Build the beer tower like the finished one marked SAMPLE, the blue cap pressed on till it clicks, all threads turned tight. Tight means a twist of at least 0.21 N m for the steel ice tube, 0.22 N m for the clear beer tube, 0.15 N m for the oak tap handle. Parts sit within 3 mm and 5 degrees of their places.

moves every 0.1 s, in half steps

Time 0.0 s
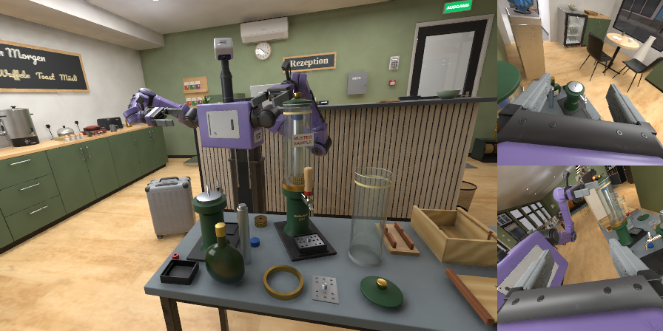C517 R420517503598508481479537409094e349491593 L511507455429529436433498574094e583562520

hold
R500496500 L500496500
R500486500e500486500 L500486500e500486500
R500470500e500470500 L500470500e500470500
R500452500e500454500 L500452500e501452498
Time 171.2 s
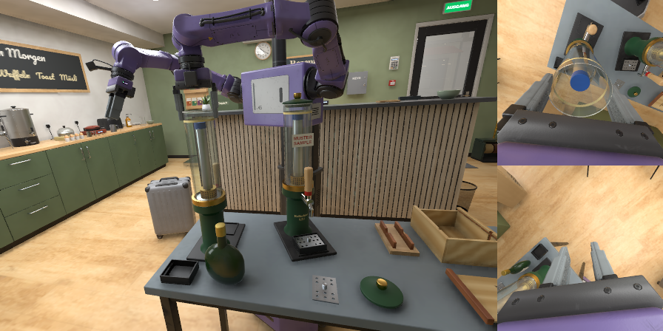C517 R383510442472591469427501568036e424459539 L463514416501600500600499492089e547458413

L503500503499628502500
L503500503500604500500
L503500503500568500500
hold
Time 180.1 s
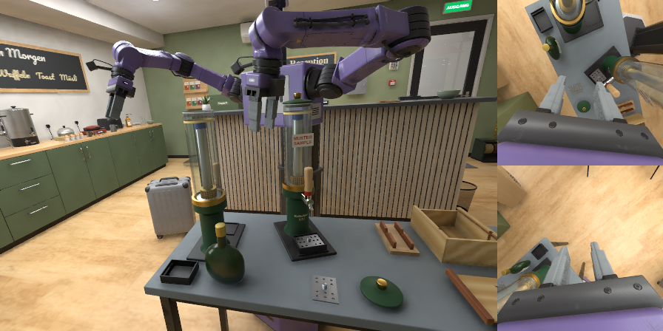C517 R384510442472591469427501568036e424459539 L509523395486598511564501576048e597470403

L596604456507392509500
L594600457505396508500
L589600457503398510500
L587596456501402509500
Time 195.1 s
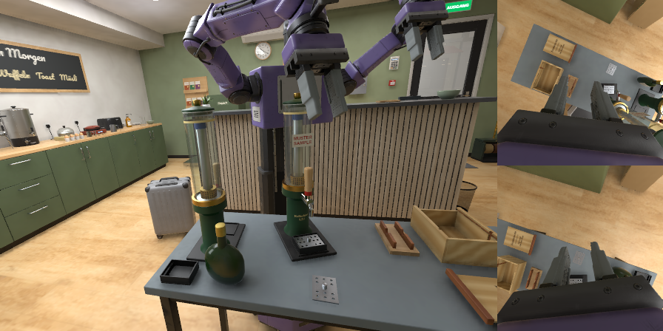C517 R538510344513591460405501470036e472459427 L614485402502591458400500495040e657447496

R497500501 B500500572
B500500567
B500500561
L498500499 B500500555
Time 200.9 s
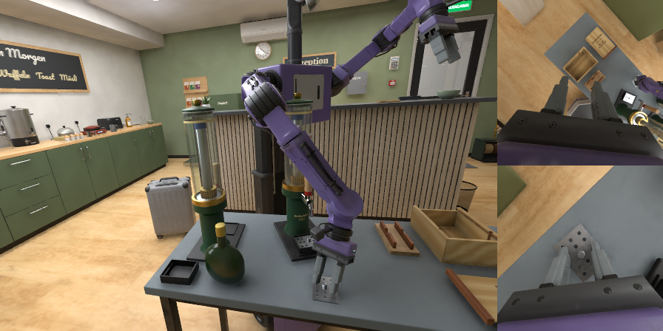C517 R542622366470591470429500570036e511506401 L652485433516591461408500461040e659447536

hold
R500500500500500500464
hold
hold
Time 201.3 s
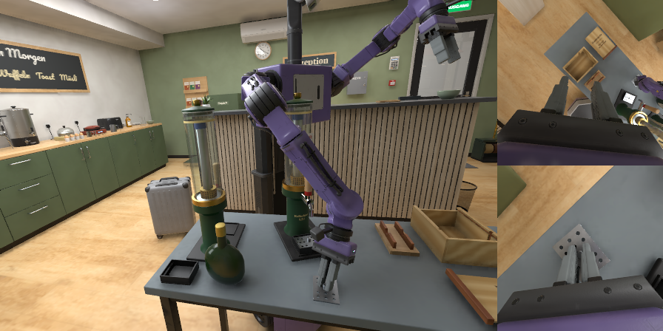C517 R542622366470591470429500570011e511506401 L652485433516591461408500461040e659447536

hold
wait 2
R500476500 L500484500
R501450496500496500500 L500468500
R509418486500478500500 L500456500
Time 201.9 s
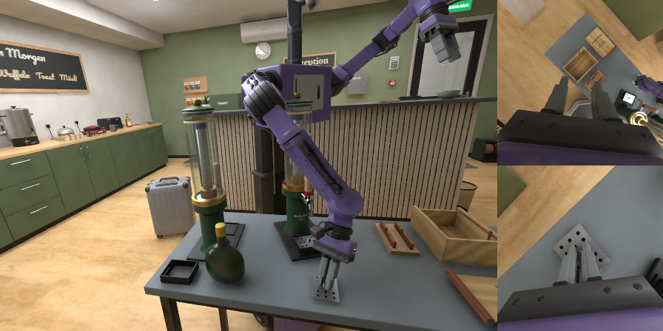C517 R542620366470591470429500570011e510504401 L652483433516591461408500461040e659447536

R516398474500456500500 L499456502
R524390464500436500500 L499468502
R529390458500424500500
R534394455500420500500
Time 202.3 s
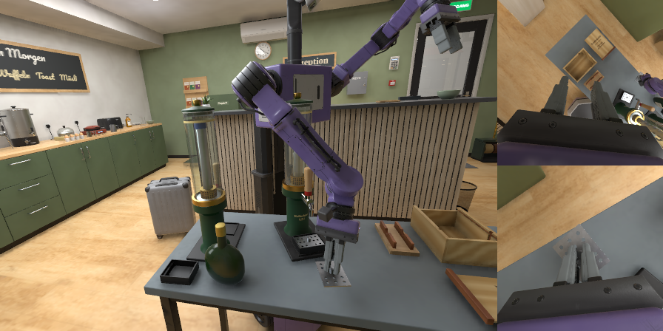C517 R545604361480591463412500548011e503492400 L652478433516591461408500461040e657445536

R534396455500418500500 L500498500
R534396455500418500500
R534398457500416500500
R534398457500416500500
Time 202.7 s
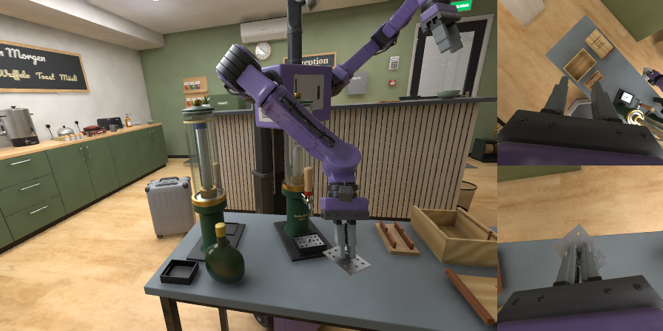C517 R551588355497591458400500506011e494483401 L652477433516591461408500461040e657445535

R534398457498416499500
R535396458498418499500
R535396460498418499500
R534396462498416499500
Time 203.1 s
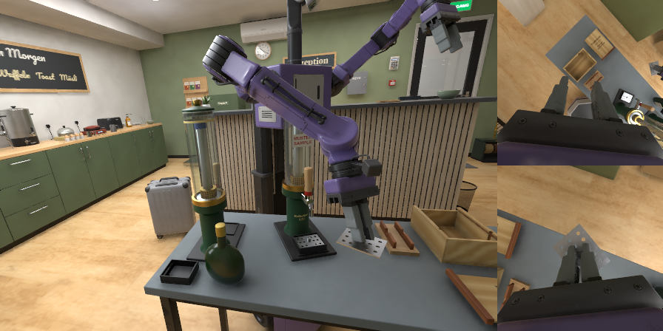C517 R556573348515591461407500463011e486477404 L652477433516591461408500461040e657445536

R534396462498416499500
R532396461498416499500
R532396461500416500500
R531396463501416498500
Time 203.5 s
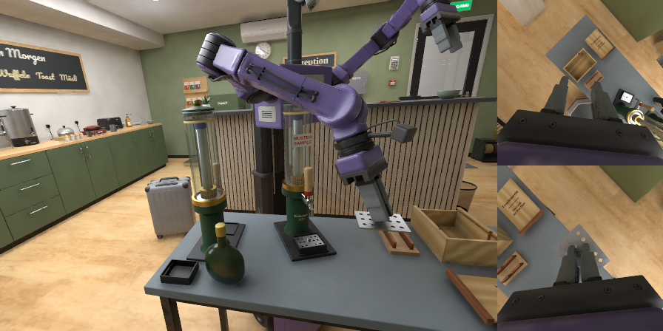C517 R561557342530591471432499427011e482475406 L652477433516591461408500461040e657445536

R530398467501416498500
R529406470499422497500
R523416473498430499500
R521428478498440499500
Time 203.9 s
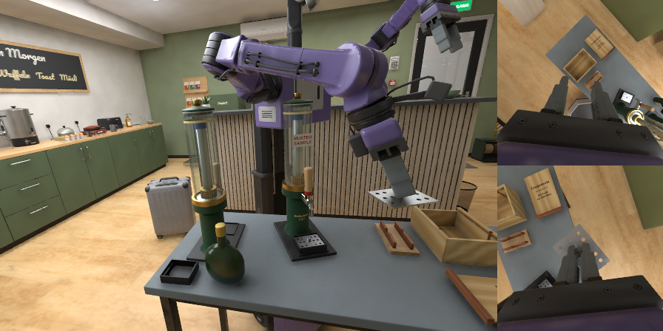C517 R565542337540591487467500405011e487475405 L652477433516591461408500461040e657445536

R515442482498452499500
R511462489498468499500
R507480494
hold
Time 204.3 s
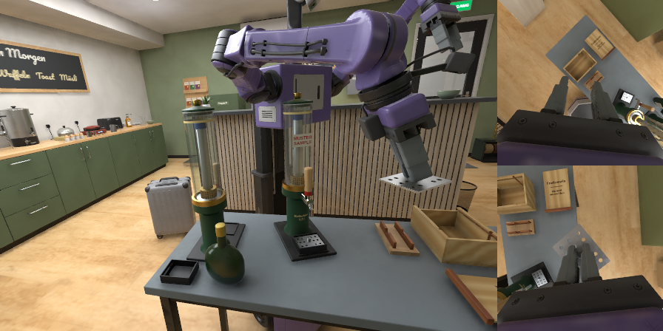C517 R567535335542591495488500401011e492474403 L652477433516591461408500461040e657445536

R500496500500498500500
hold
hold
R500500500 B499500500
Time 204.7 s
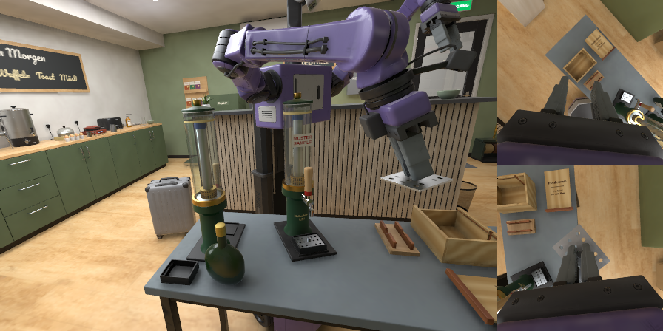C517 R567534335542591495489500401011e492474403 L652477433516591461408500461040e657445536

B490500500
B475500500
B460500501
B452500501
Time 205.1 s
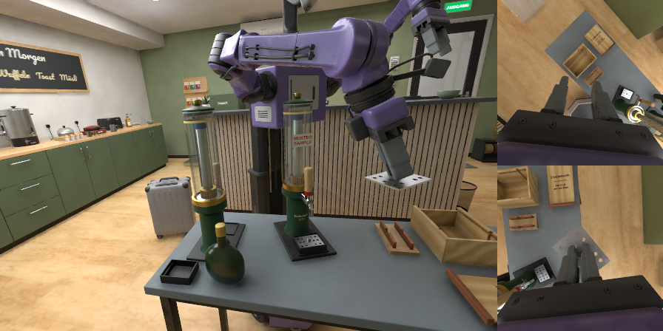C517 R561536342541591496489501401011e487474410 L646478440516591461408500461040e652445542

B453500501
L495494509 B463500500
B481500500
B495500495
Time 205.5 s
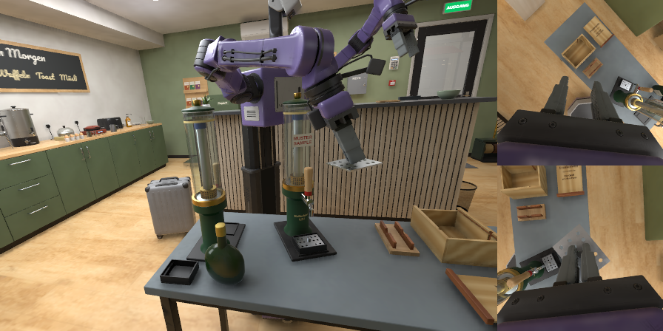C517 R551533356542590494489499401011e478474422 L636476454517590460408500461040e643445555

B502500483
B502500468
R491496501 L493496502 B501500453
B499500442
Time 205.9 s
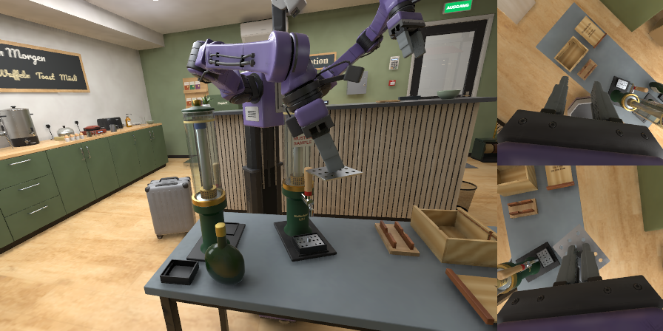C517 R540535351541591492481500402011e470474426 L632478443513591460405499468040e644445545

R487494506 L487494506 B499500432
R496500500 L496500499 B499500426
L502504494 B500500421
B500500420
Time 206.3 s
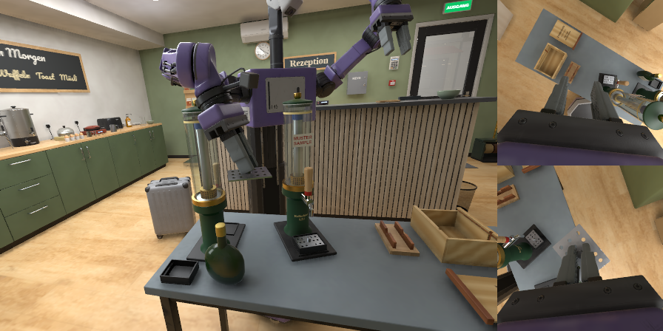C517 R494535355538591483459500409011e446474441 L604478423504591458400500491040e641445522

R499498502 B501500422
B500500427
B500500434
B500500444
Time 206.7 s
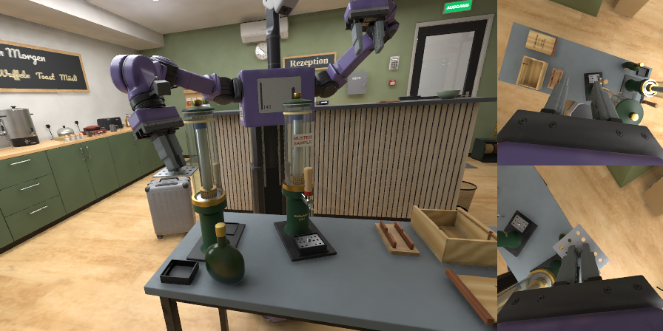C517 R456535367534591475441500419011e427474461 L578477410495591458401500511040e635445499

R504498500 B500500457
L507500498 B500500471
R507498498 L506500500 B500500485
R507498498 L507500503
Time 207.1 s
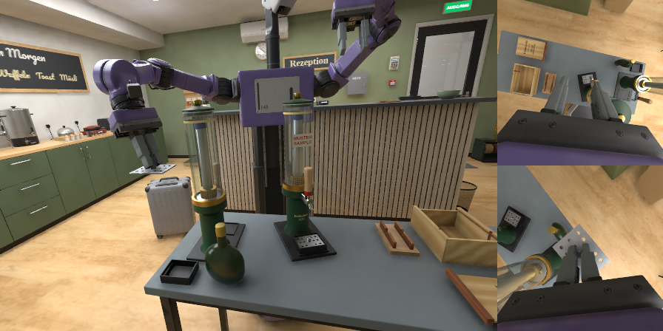C517 R443535372532591473436500423011e420474471 L568477407492591458402500519040e630445489

L506500502
hold
hold
hold
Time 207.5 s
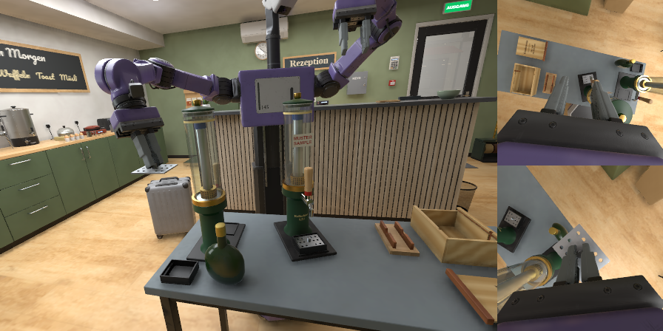C517 R445534372532591473436500423011e420474470 L569477407492591458402500519040e630445490

hold
hold
R502508501e500508500 L502508501e500508500
R502520501e500520500 L502522501e500522500
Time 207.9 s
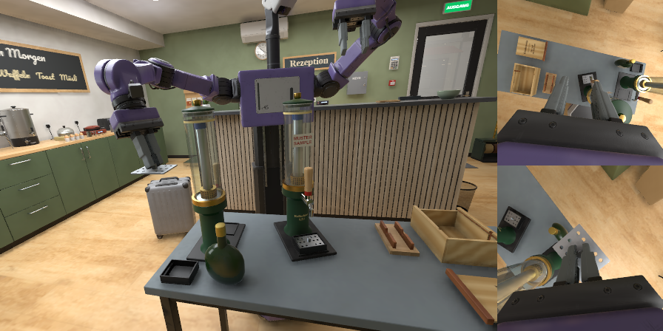C517 R444535372532591473436500423011e420475470 L569478407492591458402500519040e630445490

R500536500e500538500 L502538501e500538500
R500552500e500552500 L500554500e500552500
R500566500e500562500 L500566500e503560499
R500570500e500564500 L500570500e503562499
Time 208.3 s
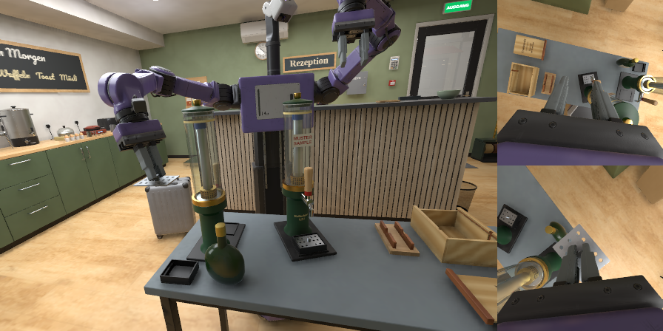C517 R444543372532591473436500423011e420481470 L569486407492591458402500518040e631452490

R500566500e500562500 L500566500e503562499
R500560500e500560500 L500560500e500560500
R500562500e500560500 L499562502e500560500
R500562500e500560500 L499560502e500560500
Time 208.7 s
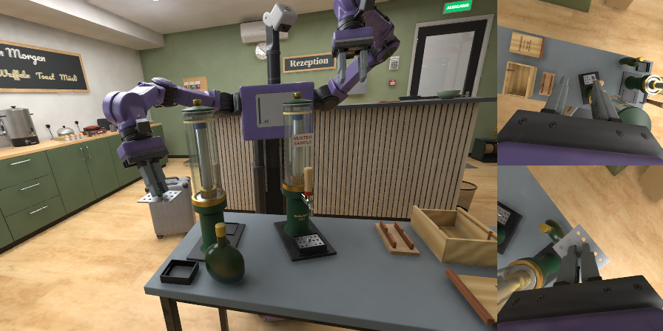C517 R444553372532591473436500423011e420491470 L569496407492591458402500519040e631461489

R500560500e500560500 L499560502e500560500
R500558500e500560500 L500558500e500560500
R500558500e499560502 L500560500e500560500
R499556502e499558502 L500556500e500558500
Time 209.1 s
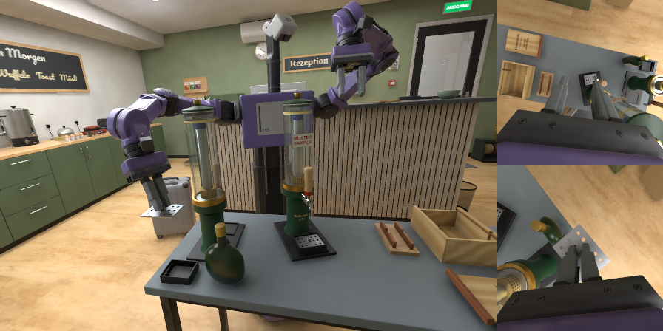C517 R444563372532591473436500423011e420500470 L569505407492591458402500519040e631470490

R499556502e499558502 L500558500e500558500
R499556502e500558500 L500556500e500558500
R500554500e500558500 L502554501e500558500
R502546501e500554500 L502546501e497554501
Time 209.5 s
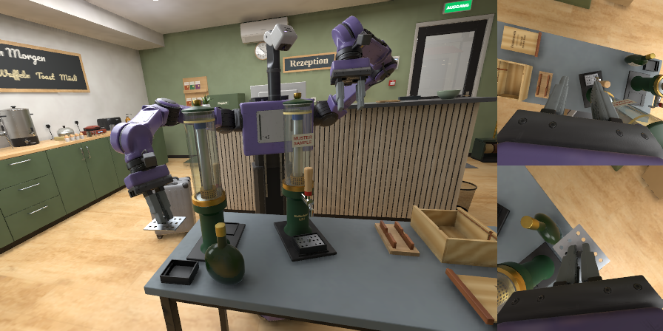C517 R444571372532591473436500423011e420509470 L569514407492591458402500519040e631479489

R502532501e502542501 L502534501e497542501
hold
hold
L499502502
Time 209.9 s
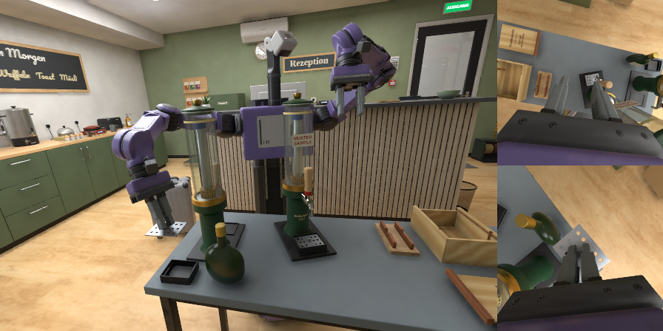C517 R445574372532591473436500423011e420514470 L569517407492591458402500519040e630485490

hold
hold
R495526513
R489554528
R482588547
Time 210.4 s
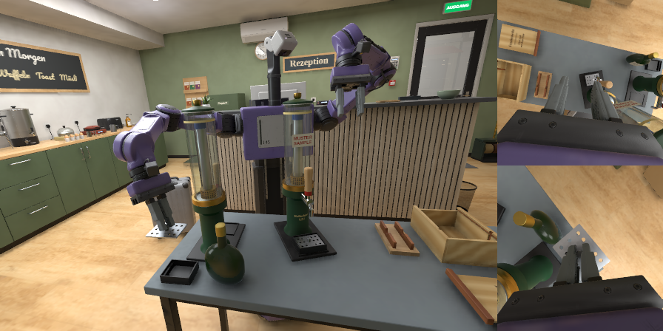C517 R444576373532591473436500423011e419515471 L569517407492591458402500519040e630485490

R478610558
R475624565
R475626565501498498500
R477618560
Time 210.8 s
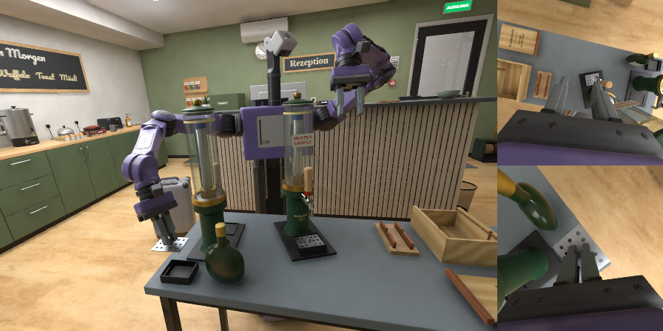C517 R440595382532591473436500423011e412521477 L569517407492591458402500519040e630485490

R481604549
R487586534
R494568521
R496544509
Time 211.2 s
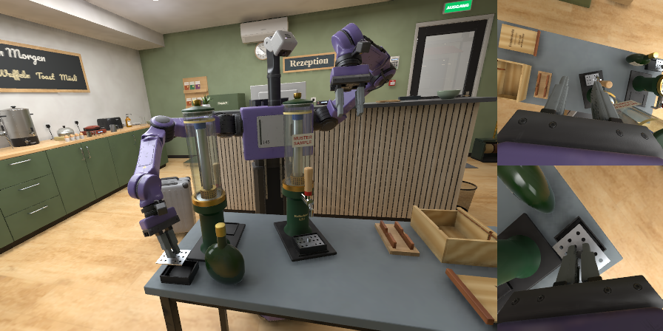C517 R438610389533591473436501423011e410526480 L569517407492591458402500519040e631485490

hold
R499508502
hold
hold
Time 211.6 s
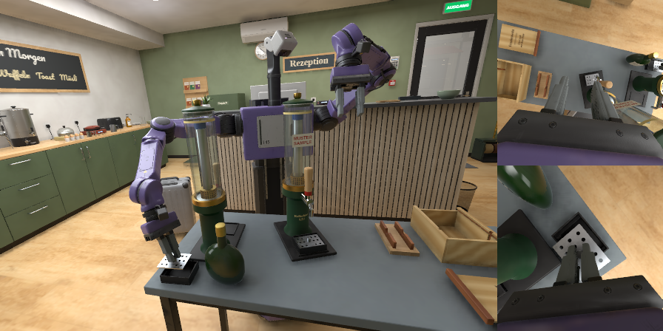C517 R438613389533591473436501423011e410527479 L569517407492591458402500519040e631485490

hold
R510504491
R519506484
R525510480
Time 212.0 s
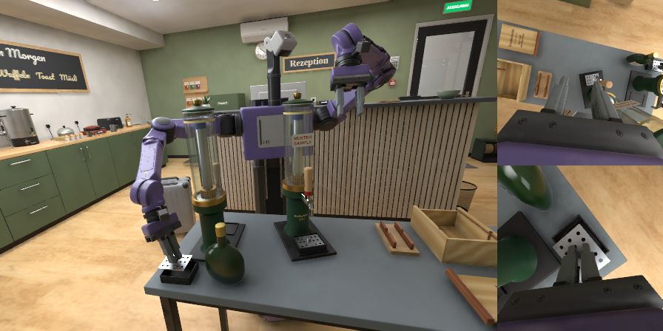C517 R439613388533591474436501423011e410528478 L569517407492591458402500519040e631485490

R524512483
R515510489
R508510495
R503508497
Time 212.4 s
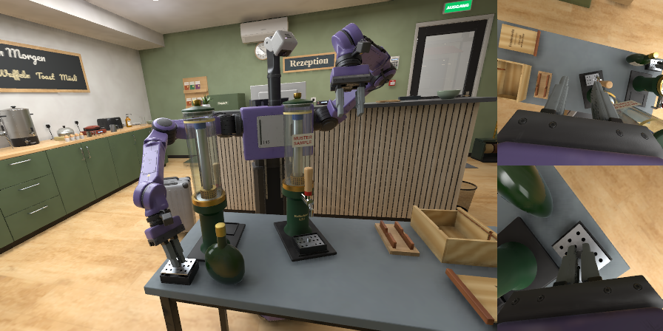C517 R442615386533591474436501423011e413528475 L569517407492591458402500519040e631485490

R501508498
R501514498
R500518500
R500516500
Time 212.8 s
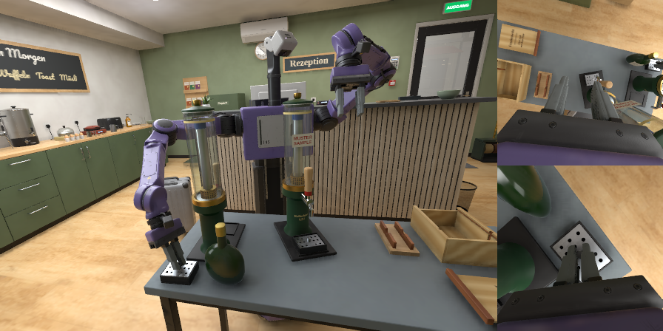C517 R442617386533591473436501423011e413529475 L569517407492591458402500519040e631485490

hold
hold
hold
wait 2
R499500502499500502515
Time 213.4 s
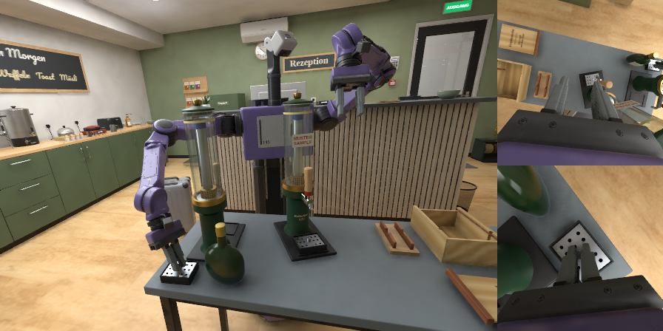C517 R442618386533591473436500423011e413530474 L569517407492591458402500519040e631485490

hold
hold
R500500500500500500500
hold
hold
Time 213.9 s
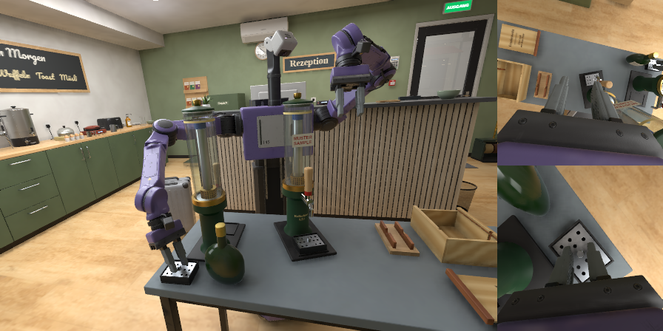C517 R442618386532591473436500423026e413530474 L569517407492591458402500519040e631485490

hold
R500480500499498497500
R500462500496494494500
R498454499491482486500
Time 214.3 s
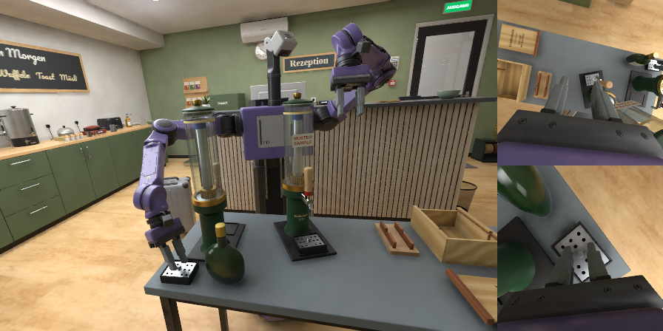C517 R442615386534590473438500422026e413529475 L569517407492591458402500519040e631485490

R494458500483470476500
R491468501478460468500
R489472500476454461500
R489474502478452457500
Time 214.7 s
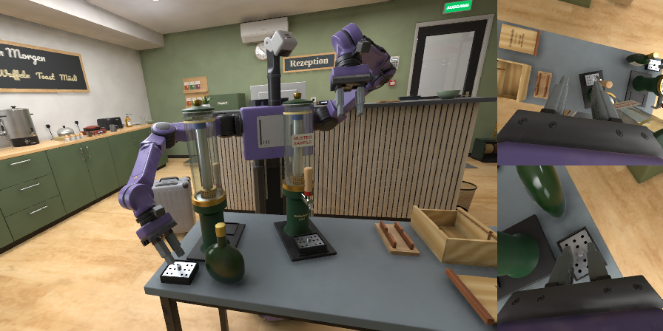C517 R441610386554580474455501411026e410532478 L569517407492591458402500519040e631485490

R490474503480454456540
R492476503483458459540
R494478504486462465540
R497486503490470470516
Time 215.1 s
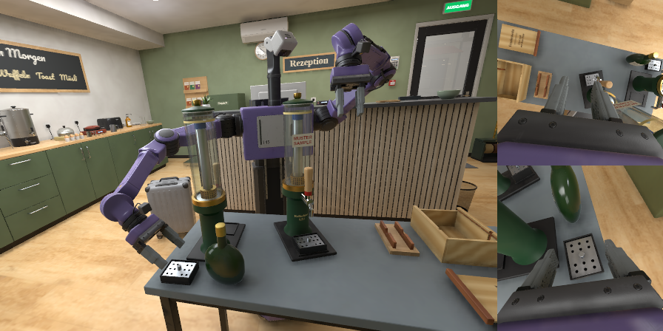C517 R439606387574564482476501403083e415539473 L569517407492591458402500519040e631485490

R499490502492478477500
R501496503495486485500
hold
hold
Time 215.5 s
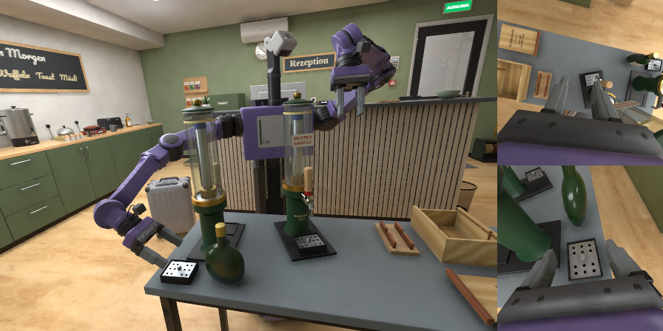C517 R439606387581557487484500401082e420543468 L569517407492591458402500519040e631485490

hold
hold
hold
R509514499
R516526498
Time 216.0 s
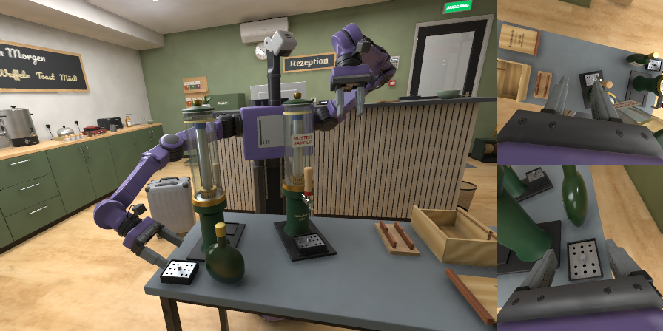C517 R440606387581557487484500401082e420544468 L569517407492591458402500519040e631485490

R523544496
R526554495
R523558496
R519556496
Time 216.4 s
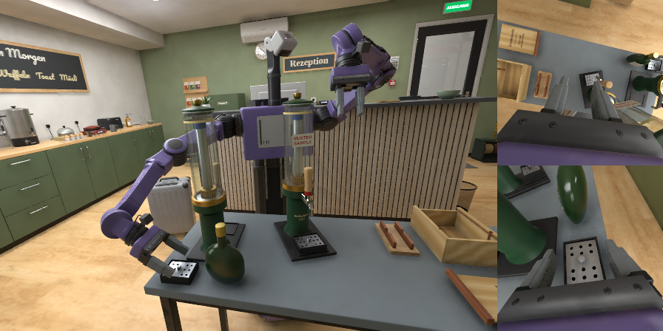C517 R443614386581557487484500401082e424548466 L569517407492591458402500519040e631485490

R511546498
R506536500
R502524501
R500514500
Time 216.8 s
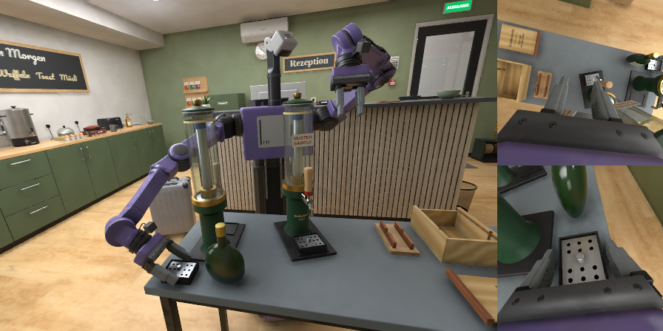C517 R444620386581557487484500401082e429553464 L569517407492591458402500519040e631485490

hold
hold
hold
R500500500
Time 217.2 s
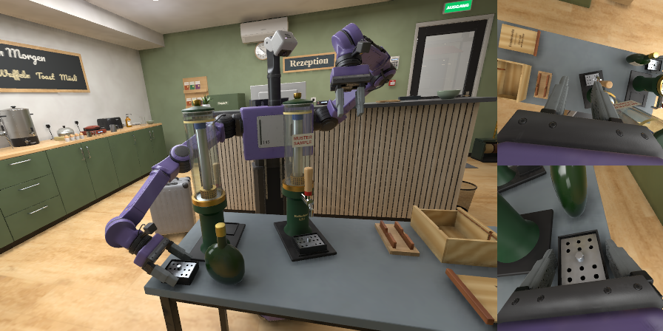C517 R444620386581557487484500401082e430554464 L569517407492591458402500519040e631485490

R500500500500500500460
R500500500500500500460
R500500500500500500460
R500500500500500500490
R500500500500500500490
R500500500500500500490
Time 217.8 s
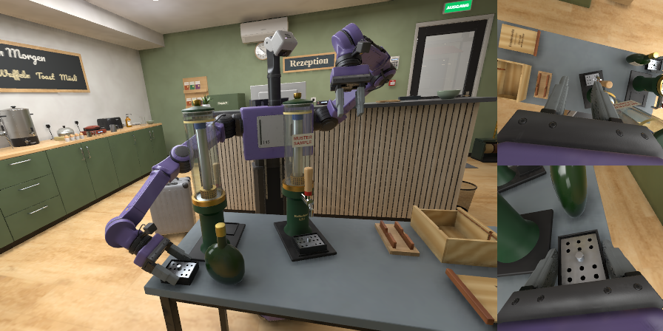C517 R444620386581557487484500401073e431555463 L569517407492591458402500519040e631485490

hold
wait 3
R500478500
R499454502
R491426518
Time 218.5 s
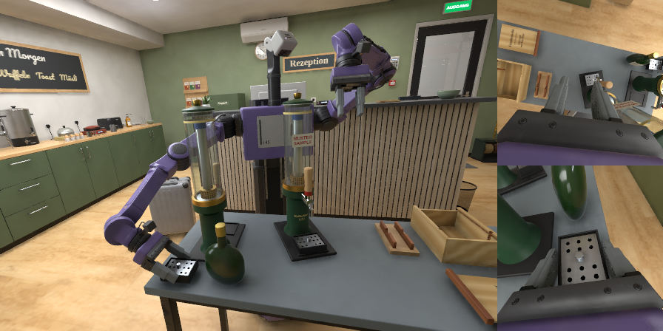C517 R444617386581557487484500401073e428552464 L569517407492591458402500519040e631485490

R481412544
R469420580501500503500
R462438610501502503500
R466458633
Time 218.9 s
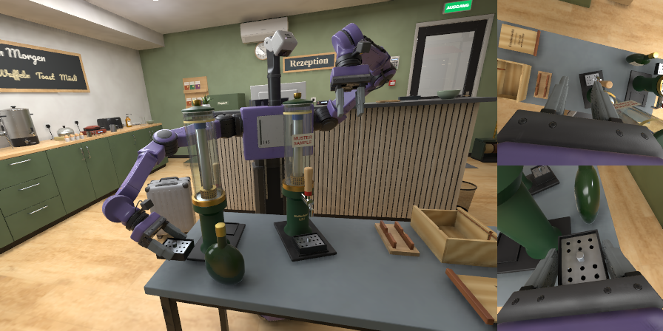C517 R439606397580559486483500401073e411540477 L569517407492591458402500519040e630485490

R475472644502502501500
R492480649500502500500
R509486649500502500500
R529492648501502498500
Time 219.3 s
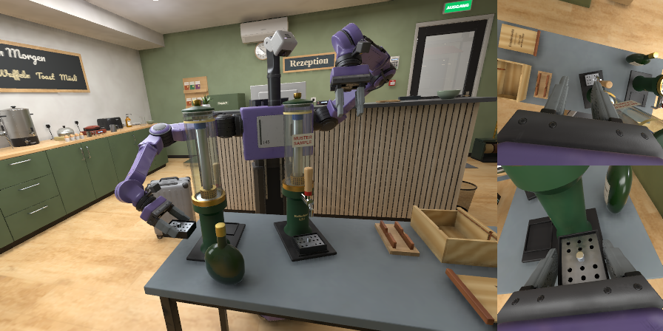C517 R438603419579559484481499402073e399535501 L569517407492591458402500519040e630485490

R546496642501502498500
R565504628501502496500
R578512609e496492595
R578528581501502496500
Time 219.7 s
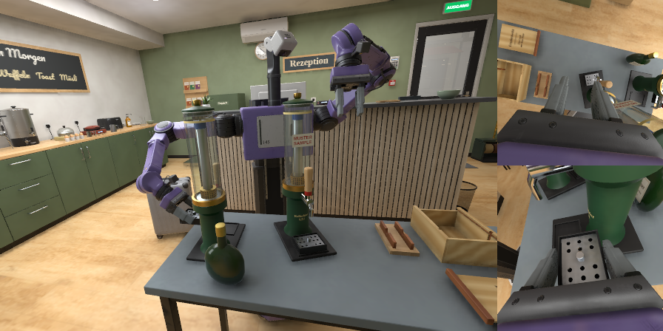C517 R447604439579559483480500402073e397535521 L569517407492591458402500519040e630485490

R567542556
R544552532
R522552515
R508538507
